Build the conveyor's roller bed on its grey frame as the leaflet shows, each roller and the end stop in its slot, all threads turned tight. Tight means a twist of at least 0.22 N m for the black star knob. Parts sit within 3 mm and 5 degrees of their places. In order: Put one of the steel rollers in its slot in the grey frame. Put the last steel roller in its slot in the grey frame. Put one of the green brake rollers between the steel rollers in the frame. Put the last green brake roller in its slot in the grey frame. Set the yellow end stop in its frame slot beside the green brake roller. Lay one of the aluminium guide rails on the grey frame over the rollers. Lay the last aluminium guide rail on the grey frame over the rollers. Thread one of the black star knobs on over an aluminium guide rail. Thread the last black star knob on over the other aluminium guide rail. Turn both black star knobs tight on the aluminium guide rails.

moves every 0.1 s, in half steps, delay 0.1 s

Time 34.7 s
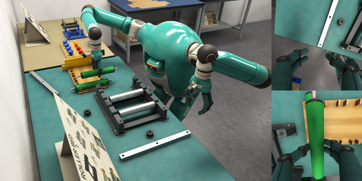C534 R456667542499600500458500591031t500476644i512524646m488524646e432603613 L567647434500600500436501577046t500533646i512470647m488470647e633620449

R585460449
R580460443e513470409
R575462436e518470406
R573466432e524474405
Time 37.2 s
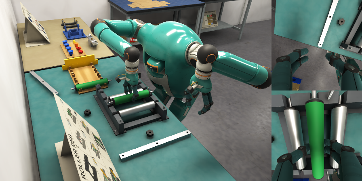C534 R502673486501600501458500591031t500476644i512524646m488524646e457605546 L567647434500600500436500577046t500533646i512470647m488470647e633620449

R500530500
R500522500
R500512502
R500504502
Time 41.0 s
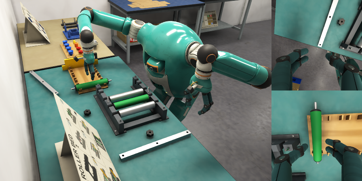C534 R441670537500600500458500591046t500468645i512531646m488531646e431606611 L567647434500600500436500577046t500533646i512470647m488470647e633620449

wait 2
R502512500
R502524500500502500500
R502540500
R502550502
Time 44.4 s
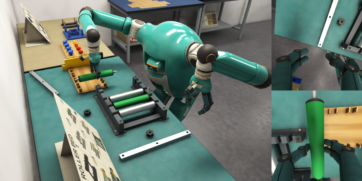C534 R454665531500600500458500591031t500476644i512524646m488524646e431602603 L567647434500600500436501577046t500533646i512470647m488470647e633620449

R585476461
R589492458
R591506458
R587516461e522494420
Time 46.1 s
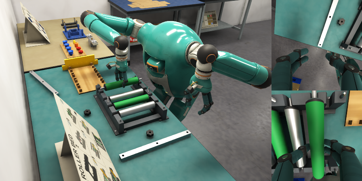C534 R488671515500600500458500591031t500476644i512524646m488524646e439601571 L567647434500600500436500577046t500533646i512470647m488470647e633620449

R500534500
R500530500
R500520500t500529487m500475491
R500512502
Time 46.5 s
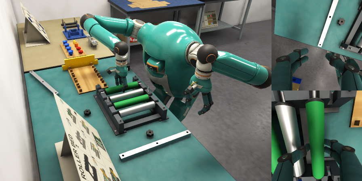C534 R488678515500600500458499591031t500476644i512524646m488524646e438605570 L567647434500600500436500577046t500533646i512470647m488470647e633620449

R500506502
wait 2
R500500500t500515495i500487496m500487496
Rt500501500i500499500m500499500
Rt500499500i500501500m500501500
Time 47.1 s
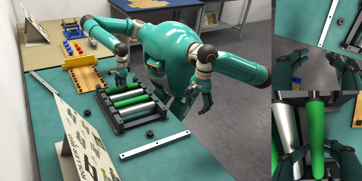C534 R488679515500600500458500591032t500476645i512525646m488525646e438606570 L567647434500600500436500577046t500533646i512470647m488470647e633620449

Rt500498500i500503500m500503500
Rt500497500i500503500m500503500
Rt500497500i500503500m500503500
hold
Rt500498500m500502500
R500492500t500498500i500501500
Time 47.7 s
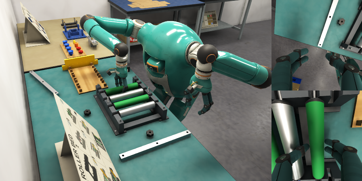C534 R488679515500600500458500591041t500471645i512529646m488529646e438606570 L567647434500600500436500577046t500533646i512470647m488470647e633620449

R500480500t500498500i500501500
R495462505m500501500
R486448514t500503500i500496500m500496500
R472446530m500495500
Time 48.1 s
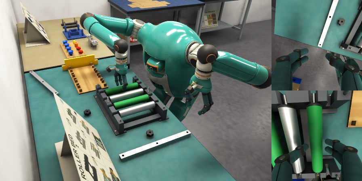C534 R486671517499600500458500591043t500470645i512529646m488530646e438602573 L567647434500600500436500577046t500533646i512470647m488470647e633620449

R459452549t500504500i500496500e484474569
R445464563t500504500i500496500m500495500e479482590
R438476572i500496500m500495500e479490604
R435486577t500504500i500496500
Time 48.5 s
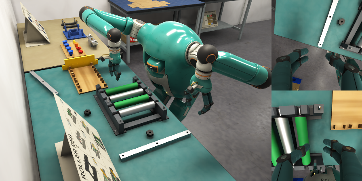C534 R475663530500600500458500591032t500475645i512524646m488523646e434598593 L567647434500600500436500577046t500533646i512470647m488470647e633620449

R433494579502502500500t500504500i500496500m500497500
R431500577t500505499i500496499m500496499
R431500577t500502500i500499500m500499500
R431500579t500505499i500496499m500495499
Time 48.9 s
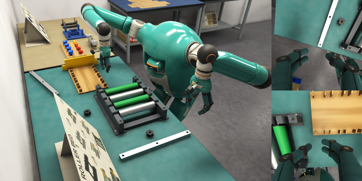C534 R459662547500600500458500591024t500479644i512520646m488520646e433601617 L567647434500600500436500577046t500533646i512470647m488470647e633620449

R431500579500500500500t500498501i500501501m500501501
R433500577t500504499i500497499m500497499
R433500577t500498501i500501501m500502501
R431500577
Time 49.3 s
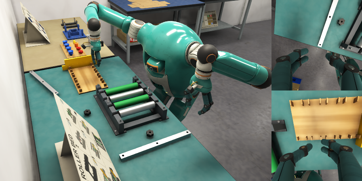C534 R444662564500600500458500591020t500481644i512519646m488518646e440603640 L567647434500600500436500577046t500533646i512470647m488470647e633620449

R431500577i500502501
R431500579
R431500579500502502500m500501500
R431500579
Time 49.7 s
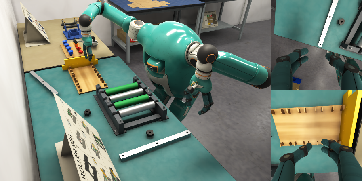C534 R429662582500600500459500591024t500479645i512520647m488520647e449604654 L567647434500600500436500577046t500533646i512470647m488470647e633620449

R433500577
R438502570
R444502561e517506520
R460500544
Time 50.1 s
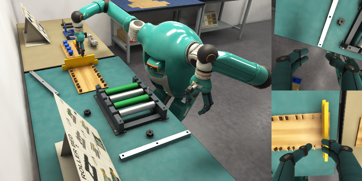C534 R415663597500600500459501591024t500479645i512520647m488520647e456604661 L567647434500600500436500577046t500533646i512470647m488470647e633620449

R478498526
R492500513
hold
R500500500
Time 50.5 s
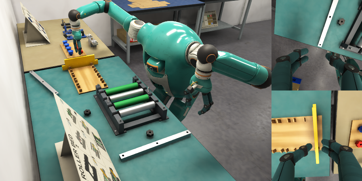C534 R412662601500600500459500591024t500479645i512520647m488520647e457605662 L567647434500600500436500577046t500533646i512470647m488470647e633620449

hold
hold
R500510498
R500520498
R502532498
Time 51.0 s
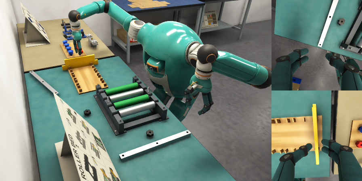C534 R412665601500600500459500591024t500479645i512520647m488520647e456605662 L567647434500600500436500577046t500533646i512470647m488470647e633620449

R501540496500498500500
R500540498
R500534500
R500524500
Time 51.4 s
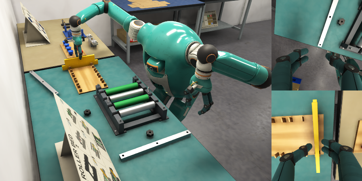C534 R412672600500600500458500591024t500479645i512520647m488520647e456605661 L567647434500600500436501577046t500533646i512470647m488470647e633620449

R500516500
hold
hold
hold
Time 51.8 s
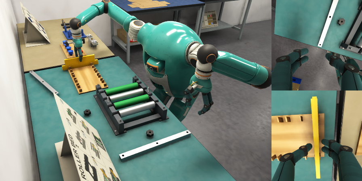C534 R412675600500600500458500591024t500479645i512520647m488520647e455605661 L567647434500600500436500577046t500533646i512470647m488470647e633620449

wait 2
Rt500505500i500495500m500495500
hold
Ri500495500m500495500
Rt500505500i500495500m500494500
Rt500505500i500495500m500495500
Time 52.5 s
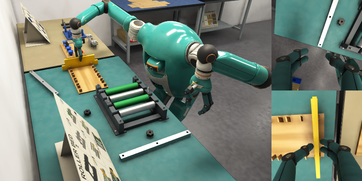C534 R412675600500600500458500591015t500484645i512516647m488516647e455605661 L567647434500600500436500577046t500533646i512470647m488470647e633620449

Ri500495500m500494500
Rt500499500i500495500m500497500
Rt500506498i500495498m500495498
Rt500518491i500487494m500487494
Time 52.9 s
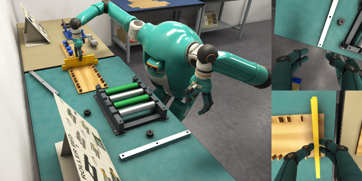C534 R412675600500600500458500591010t500485646i512512647m488512647e455605661 L567647434500600500436500577046t500533646i512470647m488470647e633620449

Rt500529483i500480489m500479489
R500494500t500530481i500478488m500477488
R500484498t500529482i500478488
R505468493t500529483m500477488
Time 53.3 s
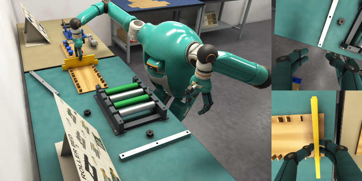C534 R412674601500600500458500591006t500488644i512511646m488511646e455605661 L567647434500600500436501577046t500533646i512470647m488470647e633620449

R514452484
R528444470
R543446451
R555452437
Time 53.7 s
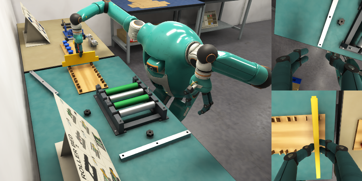C534 R417664596500600500458500591005t500488644i512511646m488511646e455604660 L567647434500600500436501577046t500533646i512470647m488470647e633620449

R564456430
R568458427
R570458425
R570464425
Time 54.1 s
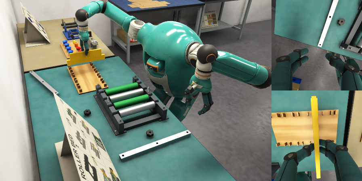C534 R431654580499600500458500591005t500488644i512511646m488511646e447603652 L567647434500600500436501577046t500533646i512470647m488470647e633620449

R570470425e464480435
R571478423e465478426
R573486422e465480418
R573496422e469482412
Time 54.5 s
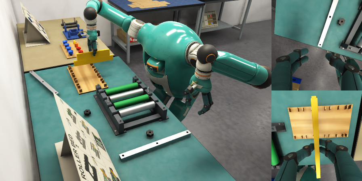C534 R447649564499600500458499591005t500488644i512511646m488511646e439599635 L567647434501600500436501577046t500533646i512470647m488470647e633620449

R573498420e473480403
R573498420e479482398
R575498420e488480395
R573502422e496482393
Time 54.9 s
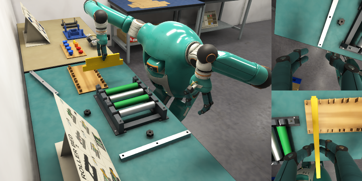C534 R463648546499600500458499591005t500488644i512511646m488511646e435594612 L567647434500600500436501577046t500533646i512470647m488470647e633620449

R573502422e504484392
R566508427e511488399
R557522437e513496413
R542526455
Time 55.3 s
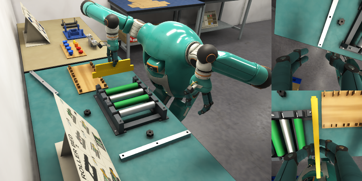C534 R478650530499600501458499591005t500488644i512511646m488511646e437592589 L567647434500600500436501577046t500533646i512470647m488470647e633620449

R526522474498498498500
R512514488
R503506495
hold
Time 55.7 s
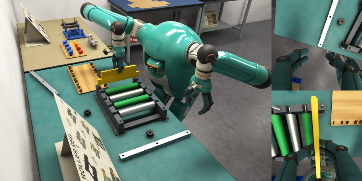C534 R484655524500600500458500591005t500488644i512511646m488511646e438593584 L567647434500600500436501577046t500533646i512470647m488470647e633620449

hold
hold
hold
R502506500500500502500
R502514500
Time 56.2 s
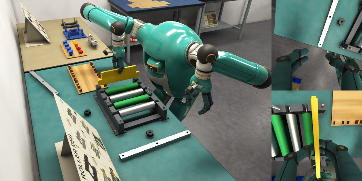C534 R484655524499600500458500591005t500488644i512511646m488511646e438593584 L567647434500600500436501577046t500533646i512470647m488470647e633620449

R502524502500500502500
R502532502
R502534502
R500530500
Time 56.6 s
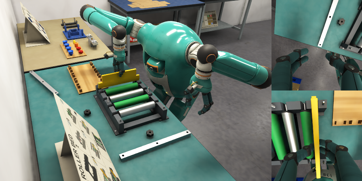C534 R484662524499600500458499591005t500488644i512511646m488511646e437596582 L567647434500600500436500577046t500533646i512470647m488470647e633620449

R500530500t500528484m500476487
R502528500
R502522500
R500514500
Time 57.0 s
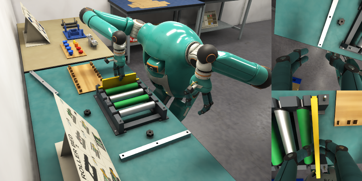C534 R484668525499600500458499591005t500488644i512511646m488511646e436599581 L567647434500600500436500577046t500533646i512470647m488470647e633620449

Re502496500
hold
hold
hold
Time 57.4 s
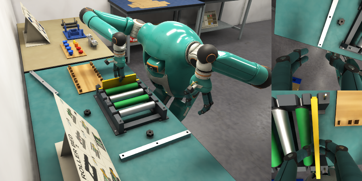C534 R484669524498600500458499591005t500488644i512511646m488511646e436599581 L567647434500600500436501577046t500533646i512470647m488470647e633620449

R500500500t500522489i500483492m500482491
Rt500508497i500494498m500493498
Rt500499500i500501500m500501500
Rt500498500i500502500m500502500
Rt500497500i500503500m500503500
Ri500503500m500503500
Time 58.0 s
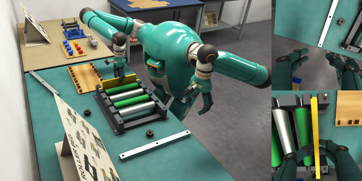C534 R484669524499600500458500591010t500486645i512513646m488513647e436599581 L567647434500600500436500577046t500533646i512470647m488470647e633620449

Rt500498500
Rt500503500i500496500m500495500
Rt500504500m500495500
Rm500495500
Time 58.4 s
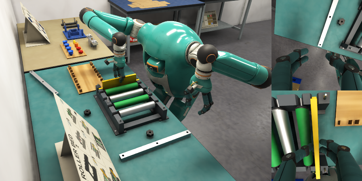C534 R484669524499600500458500591011t500485645i512514647m488513647e436599581 L567647434500600500436500577046t500533646i512470647m488470647e633620449

Rt500499500i500498500m500500499
Rt500511495i500492496m500491496
Rt500522488i500483492m500482491
R500500498t500530482i500477488m500476488
Rt500528483
R498498498
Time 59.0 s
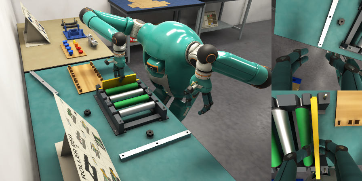C534 R484669524499600500458500591006t500488644i512511646m488511646e436599581 L567647434500600500436500577046t500533646i512470647m488470647e633620449

R496498499t500527484
hold
hold
R500498498
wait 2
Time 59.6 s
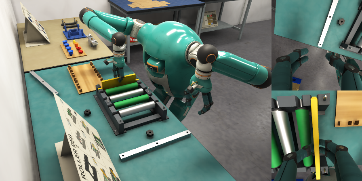C534 R483669524499600500458499591006t500488644i512511646m488511646e436599581 L567647434500600500436501577046t500533646i512470647m488470647e633620449

hold
Rt500514493i500488495m500488495
Rt500501500i500499500m500499500
Rt500499500i500501500m500501500
Rt500498500i500503500m500503500
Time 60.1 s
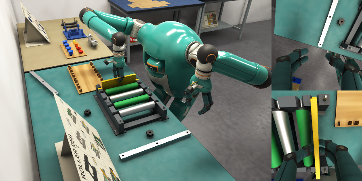C534 R483669524499600500458500591009t500486645i512512647m488512647e436599581 L567647434500600500436501577046t500533646i512470647m488470647e633620449

R500500500t500498499i500503499m500503499
hold
R500498500m500501500
R500490500t500499501i500502501m500502501
R498480502t500498501i500502501m500503501
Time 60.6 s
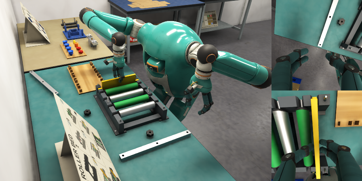C534 R483668524499600500458500591014t500484644i512515646m488515646e436599581 L567647434500600500436500577046t500533646i512470647m488470647e633620449

R490464514i500502501
R480452529i500501500m500499500
R465450550t500503499i500497499m500496499
R453454564t500508497i500493497m500492497
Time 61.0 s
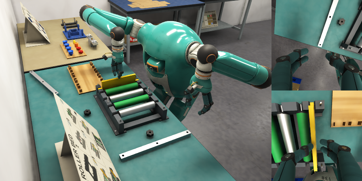C534 R480660529498600499458500591017t500483645i512517646m488516647e435595591 L567647434500600500436500577046t500533646i512470647m488470647e633620449

R447458575t500501500i500499500m500499500
R443460579t500502500i500498500m500498500e501494615
R442466584t500496502i500504502m500503502e509500616
R442474584t500502500i500499500m500498500e515508615
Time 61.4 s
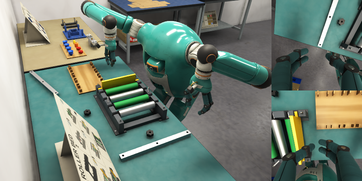C534 R468650545499600499458500591010t500486644i512513646m488513646e435594616 L567647434500600500436500577046t500533646i512470647m488470647e633620449

R440484584t500498501i500501501m500502501e523514612
R438492586
R436498586502500500500
R436500586
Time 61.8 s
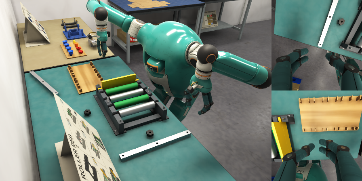C534 R454647564499600499458500591012t500485645i512514647m488514647e442599641 L567647434500600500436500577046t500533646i512470647m488470647e633620449

R436500588m500501500
R436500588
R438500586
R438500586502500500500
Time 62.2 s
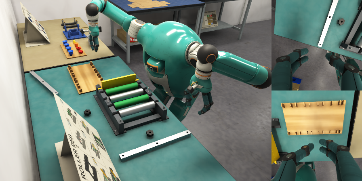C534 R440647584499600499458500591013t500484645i512515647m488515647e454603659 L567647434500600500436500577046t500533646i512470647m488470647e633620449

R441500580e541516544
R448500571
R463500550
R478500532
